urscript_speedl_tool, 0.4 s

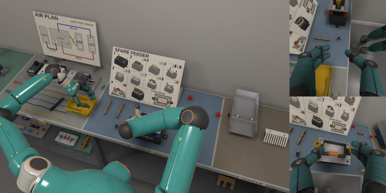R -22 998 702, 31 62 72, 95 -26 -19, 69, tips 0 -43 145, 12 42 146, -12 43 146. L -314 1010 809, 61 78 -16, -25 -1 -97, 37, tips 0 27 145, 12 -27 147, -12 -26 147. Base. Camera 2054, -2 77 64, 100 3 0

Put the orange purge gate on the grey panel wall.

speedl(in_tool([0.023, 0.145, -0.078, 0.00, 0.00, 0.00]), a=5) # right
rq_move(114) # right
set_thumb([0.000, 0.000, 0.000]) # right
set_index([0.000, 0.000, 0.000]) # right
set_middle([0.000, 0.000, 0.000]) # right
speedl(in_tool([0.000, 0.000, 0.000, 0.00, 0.00, 0.00]), a=5) # left
rq_move(181) # left
set_thumb([0.000, 0.000, 0.000]) # left
set_index([0.000, 0.000, 0.000]) # left
set_middle([0.000, 0.000, 0.000]) # left
set_base([0.000, 0.000, 0.000])
